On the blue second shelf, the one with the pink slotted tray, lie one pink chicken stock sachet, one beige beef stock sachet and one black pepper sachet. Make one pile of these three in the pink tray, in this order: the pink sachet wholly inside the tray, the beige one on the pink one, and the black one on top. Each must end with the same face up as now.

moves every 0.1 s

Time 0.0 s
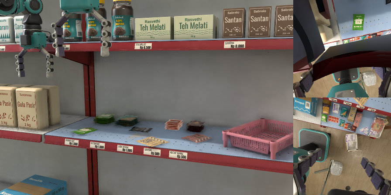C509 R461506436500600500593500463116e372405396 L399526527500600500593500463116e329418463

R499498499 L499498499
R499500499
R499503499e501505501 Le499504499
R499507500e501509500 Le498507498
R498507500e500510500 L499499500
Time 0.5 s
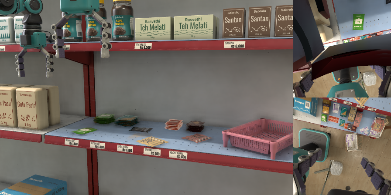C509 R461508436500600500593500463116e372406396 L399526527500600500593500463116e329419463

R498504500e500507500
hold
R499499499
hold
hold
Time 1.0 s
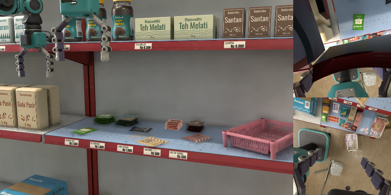C509 R461509436500600500593500463116e372408396 L399526527500600500593500463116e328420462

R501502502502504500500
R502507506504509500496
R505512510506515500500
R507516513507519500500
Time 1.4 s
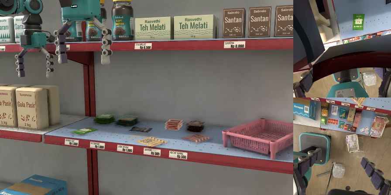C509 R462512438500600503590502455114e373408397 L399526527500600500593500463116e328421462

R509518516509521501500
R510518518509522501496
R510518520510522501500
R511518522509522500500
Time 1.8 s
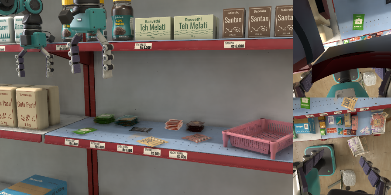C509 R466518444501599513575508435108e380408400 L399526527500600500593500463116e328420462

R512518523509522500500
R513517524509522500495
R514517524510522501500
R515516525510522501500
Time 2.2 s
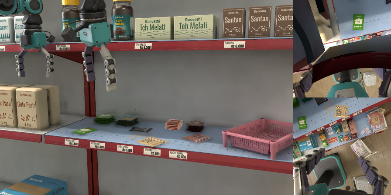C509 R471525452505597523556516418103e388408403 L399526527500600500593500463116e328420462

R516516526510522501500
R518515526509522500496
R519515527509523500500
R521515527509523500500
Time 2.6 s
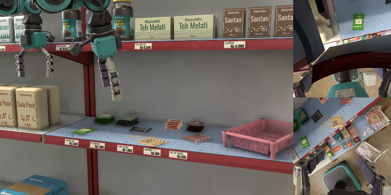C509 R477531461512594531532526409099e396410408 L399526527500600500593500463116e328420462

R522514527510522500500
R523514527510522500496
R524513526510522501500
R525513526509522501500
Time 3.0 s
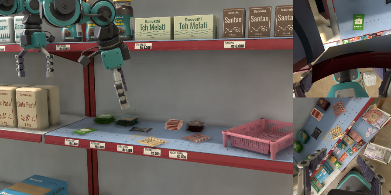C509 R486537470520591537507536407095e405414413 L399526527500600500593500463116e328420462

R526513525509522501500
R527513525509522500495
R528512524509522500500
R529512524509522500500
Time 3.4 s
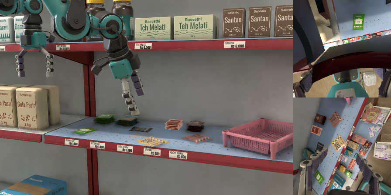C509 R495542479530587540483546413090e414418419 L399526527500600500593500463116e328420462

R530512523509522500500
R531512521509522500490
R531512520509522500500
R531512519509522500500
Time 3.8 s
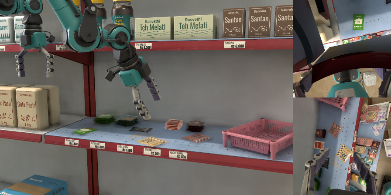C509 R506547487540583539461554426080e421425426 L399526527500600500593500463116e328420462

R531512518510523500500
R532512517509522500500
R532511516509522501500
R531511515509521501500
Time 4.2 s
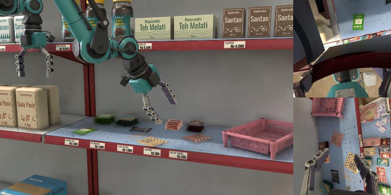C509 R518552493549579536443561445080e428432432 L399526527500600500593500463116e328420462

R526509511508518500500
R520507508506514500500
R511503504503509499500
hold
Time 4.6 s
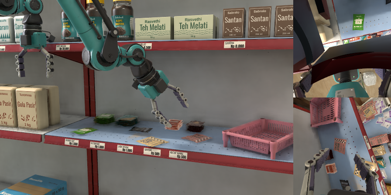C509 R526556496555577532434564461080e432438436 L399526527500600500593500463116e328420462

hold
R499498500500500500500
hold
hold
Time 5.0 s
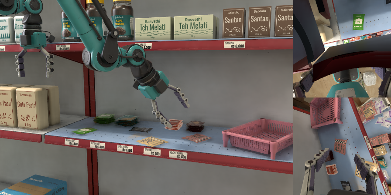C509 R526556496556577532434564462080e432438436 L399526527500600500593500463116e328420462

R509503507
R519508515
R529514523
R534517526
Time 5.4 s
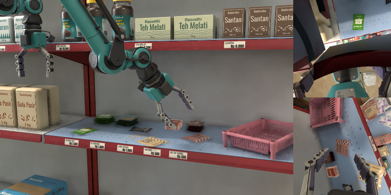C509 R531559500556577532433564462080e435443438 L399526527500600500593500463116e328420462

R536518528
R537518528
R537517528
R535517527
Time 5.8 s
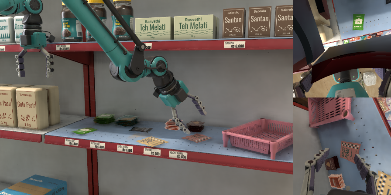C509 R544566510556577531433564462080e442456443 L399526527500600500593500463116e328420462

R527517521
R517516513
R506510501501498499500
R498503492502495498500
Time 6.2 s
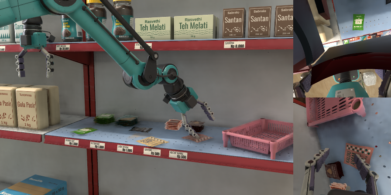C509 R552572515555577532433564461080e445467446 L399526527500600500593500463116e328420462

R491499481502490497500
R487498474502486497500
R484497469502484497500
R483496467503483497500
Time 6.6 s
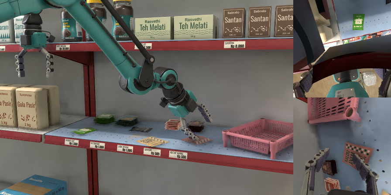C509 R548572508553574541442567454079e447462441 L399526527500600500593500463116e328420462

R483496467503483497500
R483496467503483497500
R483497467503483498500
R484497467503484498500
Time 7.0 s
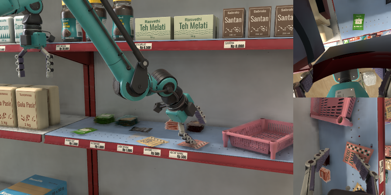C509 R542572497546571553454571446079e449458432 L399526527500600500593500463116e328420462

R486497471503486498500
R488497477502488498500
R492497485501492499500
R495496492
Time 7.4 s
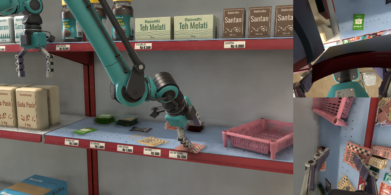C509 R538571489540568562464573442079e451456426 L399526527500600500593500463116e328420462

R496491493
R493486489
R486486477501500500500
R480493467502500499500
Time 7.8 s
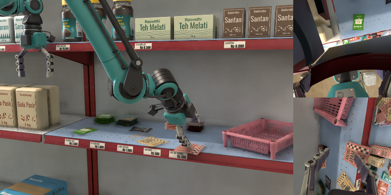C509 R536568485539568562465573442080e450453424 L399526527500600500593500463116e328420462

R479505465503500499500
R482517470
R489528482502500499500
R494535491
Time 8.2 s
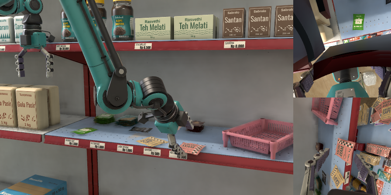C509 R530573475540565564466576444080e452454419 L399526527500600500593500463116e328420462

R498535497501500499500
R499530498
R499518499
hold
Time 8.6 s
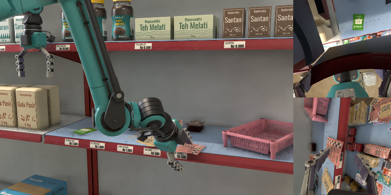C509 R530584474541564565466577445080e456464420 L399526527500600500593500463116e328420462

R499500500500500500500
hold
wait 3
R499497499
R498496499
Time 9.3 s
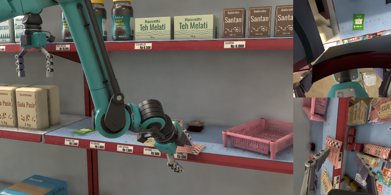C509 R529585474541564565466577445080e456464420 L399526527500600500593500463116e328420462

hold
hold
hold
R500495501502500499500
R501491502503500498480
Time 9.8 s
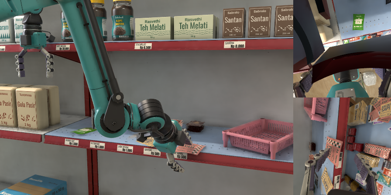C509 R529584474541564565467577446080e456464420 L399526527500600500593500463116e328420462

R503488504504500498500
R504485506504500498460
R506482510504500498466
R507480512
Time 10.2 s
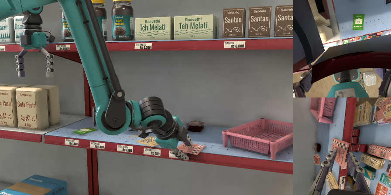C509 R531579477542560568468580449035e456463420 L399526527500600500593500463116e328420462

R505484510
R502490505501500499500
hold
R499498500501500499465
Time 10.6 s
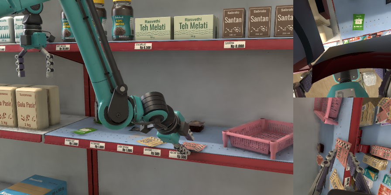C509 R532577479543559569469581450032e455461420 L399526527500600500593500463116e328420462

R499498500
R499498500500500500500
hold
R500496500
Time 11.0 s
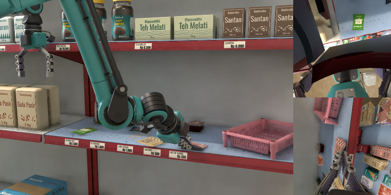C509 R532577479543559569469581450001e455461420 L399526527500600500593500463116e328420462

R501487503
R504476507
R506464512
R508457514
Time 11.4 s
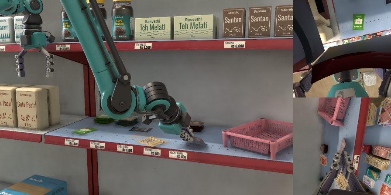C509 R534569481542559569469581450001e453456421 L399526527500600500593500463116e328420462

R511453515
R515452513501502499500
R522451511501504499500
R530452509501507499500
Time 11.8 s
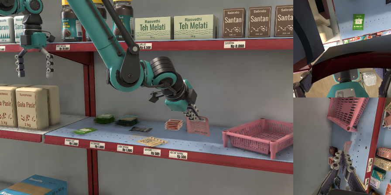C509 R540553486544559567468581450001e447447421 L399526527500600500593500463116e328420462

R541456507501509499500
R549463505501512498500
R557474504502514498500
R560486504502515498500
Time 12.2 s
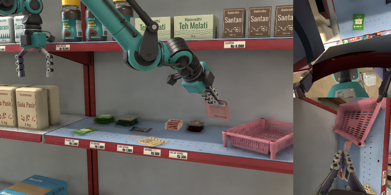C509 R557542488553558561462581456001e445444421 L399526527500600500593500463116e328420462

R563496504502515498500
R563504504501515498500
R562507504501515498500
R559509504501515498500
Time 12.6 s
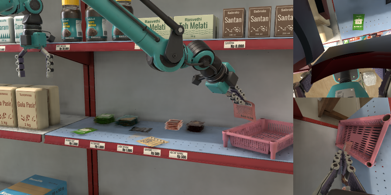C509 R579544489563557552456582463001e451456424 L399526527500600500593500463116e328420462

R549508503501513498500
R538506502501510499500
R521503500501506499500
R509500500
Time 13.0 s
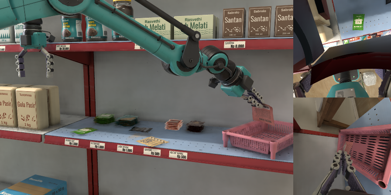C509 R592546490569556546453583469001e456469427 L399526527500600500593500463116e328420462

hold
hold
hold
hold
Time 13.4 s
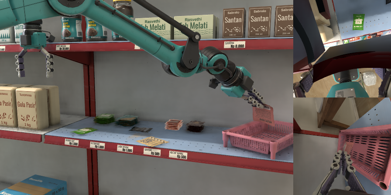C509 R592546490569556546454583469001e456470427 L399526527500600500593500463116e328420462

hold
hold
hold
hold
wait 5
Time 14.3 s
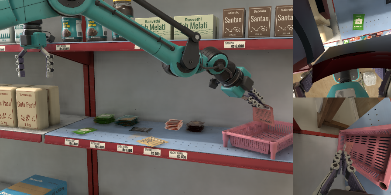C509 R592546490569556546453583469001e456470427 L399526527500600500593500463116e328420462

R502509500
R505522500
R507533501
R506535500
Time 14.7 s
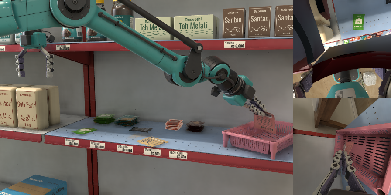C509 R594555490569556546454583469001e458476428 L399526527500600500593500463116e328420462

R499526497498500503500
R492515493497500506500
R486508491495500508500
R485506490494500508500
